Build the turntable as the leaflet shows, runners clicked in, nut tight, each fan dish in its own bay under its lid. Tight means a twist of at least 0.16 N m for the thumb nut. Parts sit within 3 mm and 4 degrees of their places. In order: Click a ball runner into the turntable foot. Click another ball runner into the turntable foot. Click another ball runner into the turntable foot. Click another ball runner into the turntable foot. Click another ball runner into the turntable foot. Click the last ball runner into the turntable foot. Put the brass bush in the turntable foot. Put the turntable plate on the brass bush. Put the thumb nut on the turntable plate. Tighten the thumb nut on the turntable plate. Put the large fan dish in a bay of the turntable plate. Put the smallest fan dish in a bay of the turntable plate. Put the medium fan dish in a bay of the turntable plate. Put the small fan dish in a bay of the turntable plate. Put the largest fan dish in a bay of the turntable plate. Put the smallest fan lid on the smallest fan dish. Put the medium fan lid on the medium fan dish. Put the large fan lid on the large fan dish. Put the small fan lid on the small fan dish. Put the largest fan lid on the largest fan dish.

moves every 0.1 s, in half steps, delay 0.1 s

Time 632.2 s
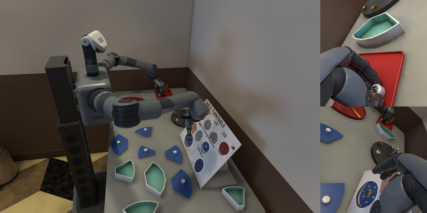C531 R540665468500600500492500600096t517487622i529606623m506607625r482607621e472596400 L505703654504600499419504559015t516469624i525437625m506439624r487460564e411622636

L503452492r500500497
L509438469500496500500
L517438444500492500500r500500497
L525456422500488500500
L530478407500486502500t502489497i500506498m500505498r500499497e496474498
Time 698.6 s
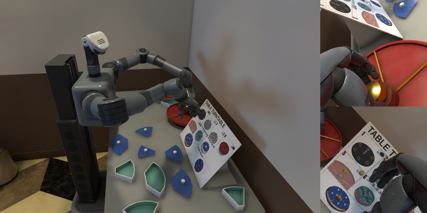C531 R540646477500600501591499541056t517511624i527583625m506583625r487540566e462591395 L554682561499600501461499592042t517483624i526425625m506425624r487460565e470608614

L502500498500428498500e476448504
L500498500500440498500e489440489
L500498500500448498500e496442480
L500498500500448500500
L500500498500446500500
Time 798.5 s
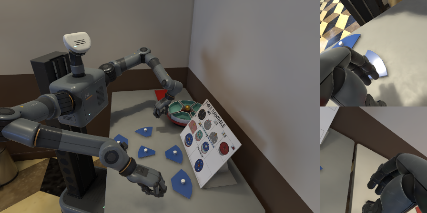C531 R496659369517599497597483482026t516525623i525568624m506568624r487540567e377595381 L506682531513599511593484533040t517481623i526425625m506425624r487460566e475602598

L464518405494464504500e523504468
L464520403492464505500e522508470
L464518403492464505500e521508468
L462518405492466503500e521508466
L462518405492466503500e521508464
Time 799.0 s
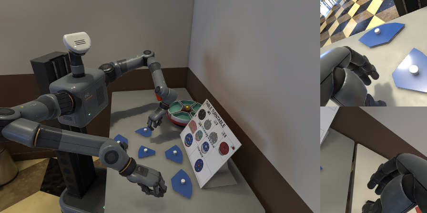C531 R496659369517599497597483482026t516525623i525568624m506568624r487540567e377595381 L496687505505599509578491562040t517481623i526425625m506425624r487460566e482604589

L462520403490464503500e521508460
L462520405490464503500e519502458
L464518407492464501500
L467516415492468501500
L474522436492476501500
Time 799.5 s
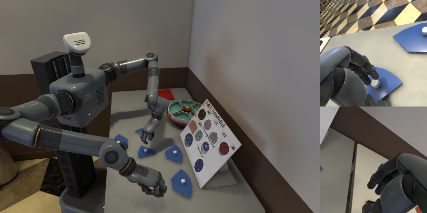C531 R496659369517599497597483482026t516525623i525568624m506568624r487540567e377595381 L486691479500600504555497584040t517481623i526425625m506425624r487460566e487605577

L485524461494486499500
L493516485496494498500
L498506496
hold
hold
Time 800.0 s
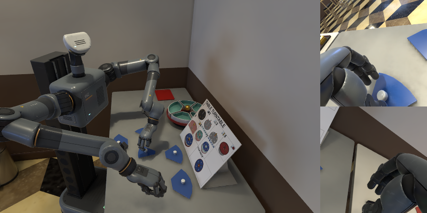C531 R496659369517599497597483482026t516525623i525568624m506568624r487540567e377595381 L483695472500600501547499588040t517481623i526425625m506425624r487460566e489605570

L502512498498500498500t500497500i500502500m500502500
L504524496t500495500i500505500m500505500
L504530498498500498500
L504530498t500496500i500505500m500505500e503510494
L500526500498500500500t500497500i500505500m500505500e503508492
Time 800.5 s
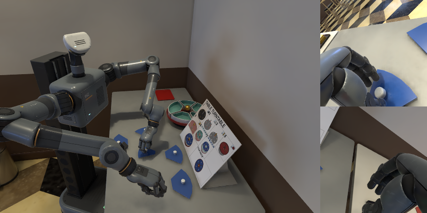C531 R496659369517599497597483482026t516525623i525568624m506568624r487540567e377595381 L484700471501600499547500588031t517477623i526430625m506430624r487460566e490607569

L500516500t500497500m500505500
L500510502t500497500i500505500m500505500
Lt500496500i500505500m500505500
L500500500i500505500m500505500
Lt500496500i500505500m500505500
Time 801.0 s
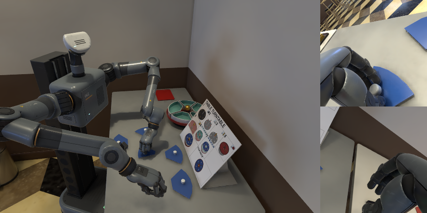C531 R496658369517599497597483482026t516525623i525568624m506568624r487540567e377595381 L484703471501600499547501588019t517472623i525437625m506438624r487460566e490609568

Lt500496500i500501500m500505500
Lt500496500i500499500m500505500
Lt500498499i500502499m500501499
Lt500493498i500505499m500502498r500500498
Lt500494498r500500497
L500496500t500493498
L502476502500498500500t501493498m500503499r500500497
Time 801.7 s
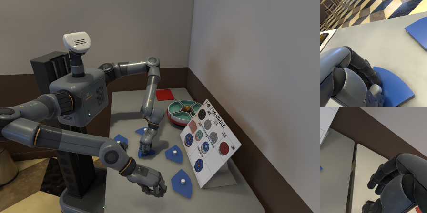C531 R496659369517599497597483482026t516525623i525568624m506568624r487540567e377595381 L484703471501600499547501588013t517470623i525439625m506441624r487460565e490609568

L506452505500494500500t501492499i500505499m500504499r500500497
L518434523500484500500t501492498
L532428541500470500500m500504498r500500497e471442555
L547438558500458500500t501490497i500506498m500505498
L556454569500450500500t501489497i499507498r500499497
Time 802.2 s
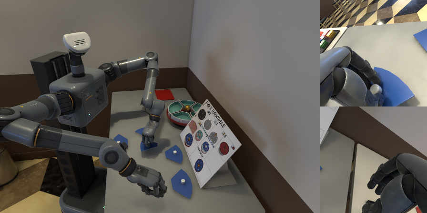C531 R496659368517599498597483482026t516525623i525568624m506568624r487540567e377595381 L488691476501600499536501593012t517469623i525439625m506442624r487460560e486600576

L561466575500444500500
L561472575502442500500e449470565
L563472577502442500500r500499499e449482563
L563472577500444500500e449496561
L563474577500444500500
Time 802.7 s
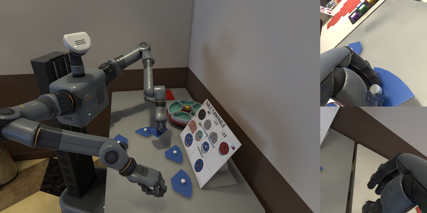C531 R496659369517599498597483482026t516525623i525568624m506568624r487540567e377595381 L504681496502600499486501599012t517469623i525440625m506442624r487458557e473591595

L563474577502442500500
L565474575502442500500
L567474575502442500500
L566476571500444500500
L568478568500442500500
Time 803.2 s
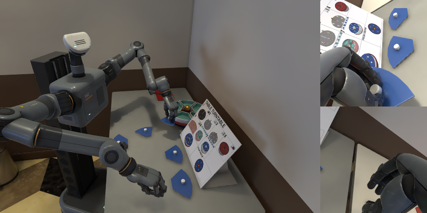C531 R496658369517599497597483482026t516525623i525568624m506568624r487540567e377595381 L521674516502600500438501578012t517469623i525440625m506442624r487458557e461594608

L572482564502442500500
L575484560502444500500
L579490554500444498500e517494485
L584494547500442498500
L589500537500444498500
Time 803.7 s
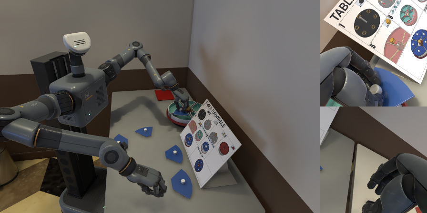C531 R496659369517599497597483482026t516525623i525568624m506568624r487540567e377595381 L541669533501600500407501536012t517469623i525440625m506442624r487458557e460594609

L591508530498444500500
L588520525498446498500
L580532519500454498500
L553538512500470498500
L527538506500484498500e524510474
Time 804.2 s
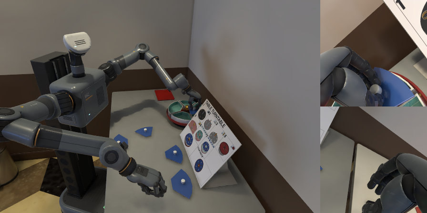C531 R496659369517599497597483482026t516525623i525568624m506568624r487540567e377595381 L564673541501600499401501487012t517469623i525440625m506442624r487458557e473596597

L506526501
L500506498
hold
hold
L500512498498502496500
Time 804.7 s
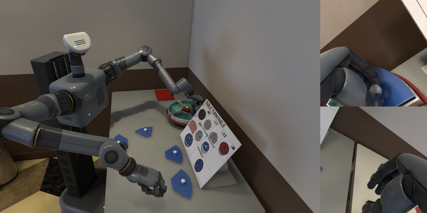C531 R496658369517599497597483482026t516525623i525568624m506568624r487540567e377595381 L567678542502600499402502480012t517469623i525440625m506442624r487458557e477597594

L500524498496502494500
L500528498
L500522500
hold
hold
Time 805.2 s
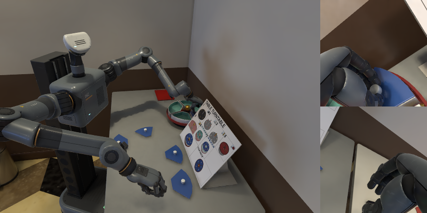C531 R496659369517599497597483482026t516525623i525568624m506568624r487540567e377595381 L568683542505600497402504481012t517469623i525440625m506442624r487458557e477600594

hold
L500502500t502490497i499507497r500499499
Lt502492498i500505498m500503499
Lt501497500i500502500m500501500r500500501
Lt500501500i500499500m500499500r500501501
L500500500t500501500i500499500m500499500
Lt500502500i500498500m500498500
Lt500503500i500498500m500497500
L500494500t500506500i501493500m500492500r500500501
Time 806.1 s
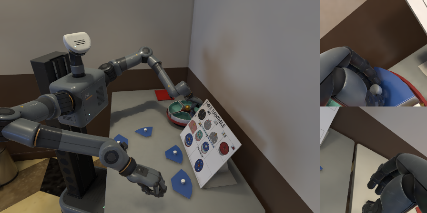C531 R496659369517599497597483482026t516525623i525568624m506568624r487540567e377595381 L568683542505600497402504481016t517471623i525437625m506440625r487458557e477600594

L498474498t500513500i501489500m500487500r500501505
L494450497i501489500m500488500r500501505
L473440488500496500500t500505500r500501506
L450444474500492502500i500498499r500501505
L427466464502490502500e483476509
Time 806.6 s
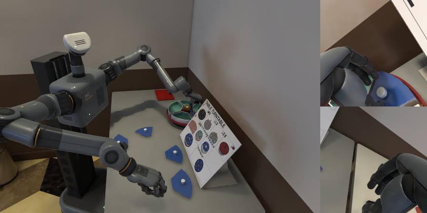C531 R496659369517599497597483482026t516525623i525568624m506568624r487540567e377595381 L564673540505600497402504479041t517482623i526425625m506426625r487459564e474597596

L410492457502486502500t500499500e490482503
L404512452502484502500r500500501e500490496
L405522448502484502500
L411526445502484502500
L415528439500484504500
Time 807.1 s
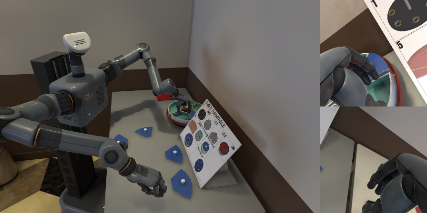C531 R496658369517599497597483482026t516525623i525568624m506568624r487540567e377595381 L540673528504600498406504466040t517481623i526426624m506425625r487460567e473593597

L422530430500482504500e539498440
L429532422502480502500e548500422
L447530414502480502500e550510405
L460532407500482504500e547518392
L482532401500482504500e540522386
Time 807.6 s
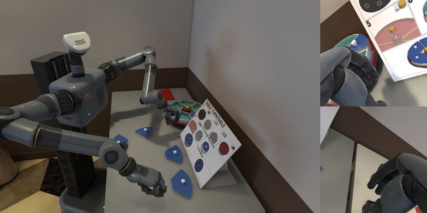C531 R496659369517599497597483482026t516525623i525568624m506568624r487540567e377595381 L522681507503600500413502450040t517481623i526426624m506425625r487460567e483594580

L499530398500482502500e532532381
L511528397500482502500e521534388
L519526398500484502500e511540389
L522526402500484500500e501542394
L520526410500486500500e494546400
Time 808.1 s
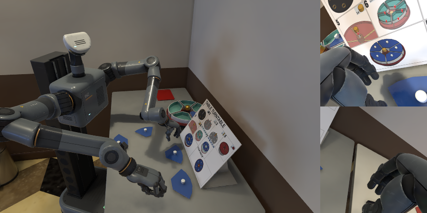C531 R496659369517599497597483482026t516525623i525568624m506568624r487540567e377595381 L523689480500600501423500437040t517481623i526426624m506425625r487460567e491602549

L514526433498490500500e492540426
L509526459498494500500e492530455
L505518484e496518476
hold
hold
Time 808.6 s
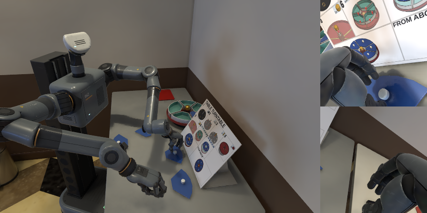C531 R496659369517599497597483482026t516525623i525568624m506568624r487540567e377595381 L526695467500600500428500431040t517481623i526426624m506425625r487460567e489612532

hold
hold
hold
L502498502
hold
L502498502
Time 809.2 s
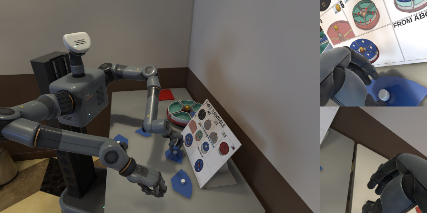C531 R496659369517599497597483482026t516525623i525568624m506568624r487540567e377595381 L526695467500600500427500431040t517481623i526426624m506425625r487460567e489611532

hold
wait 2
L498510500t500495500i500504500m500505500
L498522502
L498530502m500505500
L500530500502500498500t500496500i500504500m500505500
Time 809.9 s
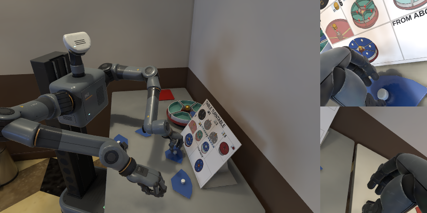C531 R496659369517599497597483482026t516525623i525568624m506568624r487540567e377595381 L526697467500600500427500431033t517478623i526428624m506429625r487460567e489613532

L498526500t500496500m500505500
L498516500t500496500i500504500m500505500
L500506500t500496500i500504500m500505500
Lt500496500m500505500
Lt500496500i500504500m500506500
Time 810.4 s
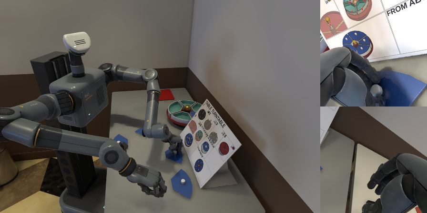C531 R496659369517599497597483482026t516525623i525568624m506568624r487540567e377595381 L526703467501600501427501431022t517473624i525434624m506436625r487460567e489616530

Lt500501500i500504500m500506500
Li500504500m500506500
Li500504500m500500499
Li500504500m500499499
Li500504500
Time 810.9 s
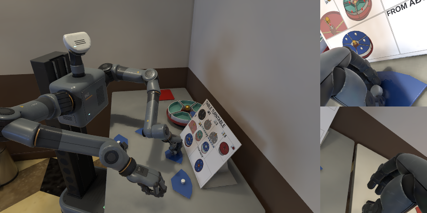C531 R496659369517599497597483482026t516525623i525568624m506568624r487540567e377595381 L526703467501600501427501431015t517473624i525439624m506443625r487460567e489616530

Lt500496499i500500499m500503499
L500496500t500491498i500501499m500505499r500500498
L500476502t500493498m500504499r500500497
L501450508500504500500t501494499e504464522
L498430528498520500500t501494499i500503499m500504499r500500497e508436551
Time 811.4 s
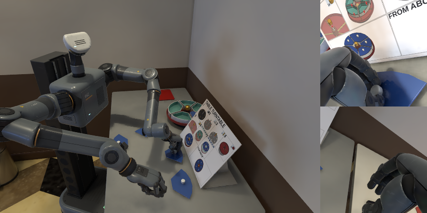C531 R496659368517599497597483482026t516525623i525568624m506568624r487540567e377595381 L526699468501600501427501432013t517471623i525440624m506443624r487460564e489615531

L494424551500536500500t501493499i500504499m500504498r500500497e509428586
L494436569500548500500t500492498i500505499m500505498e505436608
R500498504 L493458577500554502500t500490498r500500497e494440617
L493470581500558502500t500489497i500505498
L493474577500558502500m500505497r500499497
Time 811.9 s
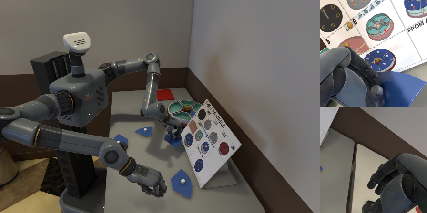C531 R496659369517599498597483482026t516525623i525568624m506568624r487540567e377595381 L525684483501600500406501465012t517470623i525440625m506444624r487460560e490598554

R498500498 L491476577500558502500t501488497i499507498m500507497
L491476577498558502500r500499498
L494474577498558500500
R500498500 L496476577498558500500
L502478576500558502500r500499499
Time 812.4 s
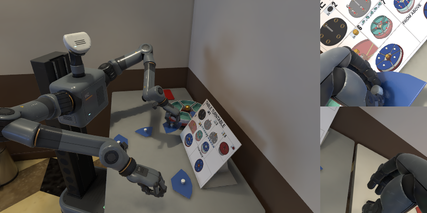C531 R496659369517599498597483482026t516525623i525568624m506568624r487540567e377595381 L523677504501600500402501519011t517470624i525441625m506445624r487459557e479593588

L506480574500556502500
L514482573498558502500
L518484569498558502500e441492543
L527486560498554500500
L530488552500548500500
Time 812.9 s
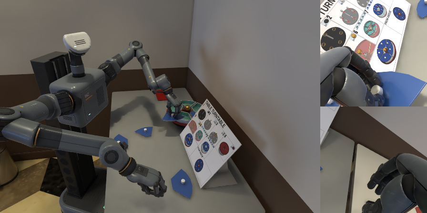C531 R496658369517599497597483482026t516525623i525568624m506568624r487540567e377595381 L526673523500600499425501566011t517470624i525441625m506445624r486458556e460593609

L534492547500546500500
L542494545500546500500e512508495
L546498542500546502500e525522492
L546506540498546502500e537526485
L547514538498548502500
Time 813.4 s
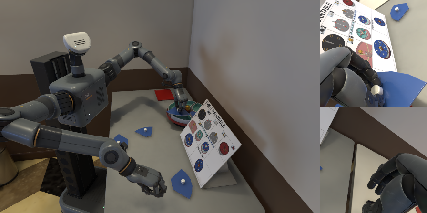C531 R496658369517599497597483482026t516525623i525568624m506568624r487540567e377595381 L537671536499600498458501591011t517470624i525441625m506445624r486458556e460594609

L535526529498536500500
L519534514498520500500
L506526505500508500500
L500510502
hold
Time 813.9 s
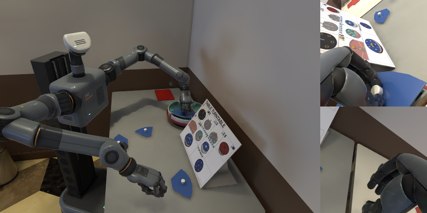C531 R496659369517599497597483482026t516525623i525568624m506568624r487540567e377595381 L544678541498600497480502598011t517470624i525441625m506445624r486458556e468600604

hold
hold
hold
L502500498500504498500
L504502496498510496500
L504508496498510496500
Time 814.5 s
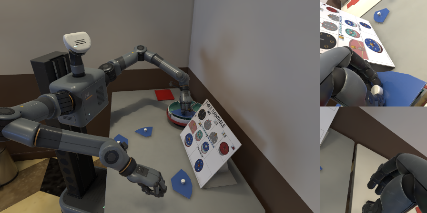C531 R496658369517599497597483482026t516525623i525568624m506568624r487540567e377595381 L544678541499600497481502598011t517470624i525441625m506445624r486458556e468600604

L502512498500508498500
hold
hold
hold
hold
hold
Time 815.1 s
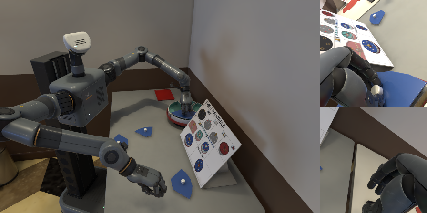C531 R496658369517599497597483482026t516525623i525568624m506568624r487540567e377595381 L544680540501600497486503599011t517470624i525441625m506445624r486458556e470601603

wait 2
L498506498
L498512496502500498500
L498516498
L500514500
L500508500
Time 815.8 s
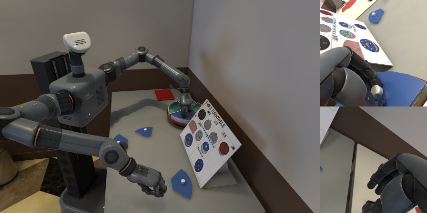C531 R496658369517599497597483482026t516525623i525568624m506568624r487540567e377595381 L544682540501600498486502599011t517470624i525441625m506445624r486458556e470602603

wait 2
Lt501491498i500504499m500505498
Lt500497499i500501499m500502499
Lt500501500i500499500m500499500
L500500500t500501500i500499500
Lt500502500i500498500m500498500
L500496500t500502500i500497500m500497500
L500474498t500505500i501494500m500492500r500501502
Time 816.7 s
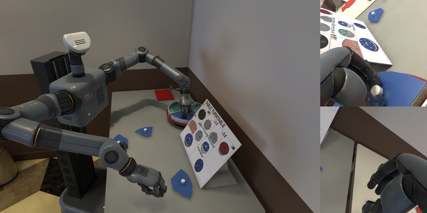C531 R496658369517599497597483482026t516525623i525568624m506568624r487540567e377595381 L544683540502600498486502599015t517473624i525439625m506444624r486458556e470602603

L499450494500498500500t500509500i501489500m500483500r500501505
L498438472500494500500t500509500i501489500r500501505e490472499
L493444444500490500500t500504500r500501506
L493466416502486500500r500501505
L490492401502482502500r500501504
